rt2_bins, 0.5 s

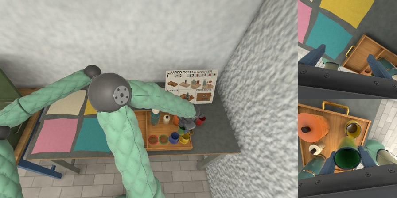R 413 -580 1020, 0 -1 -100, -99 -12 0, 55. L 737 -145 1126, 0 0 -100, 0 -100 0, 110. Base. Camera 120 -213 1902, 53 -22 -82, -34 -94 3

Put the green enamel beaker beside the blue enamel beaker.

0 139 197 116 128 128 128 150 128 128 128 128 128 128 0 128 128 128
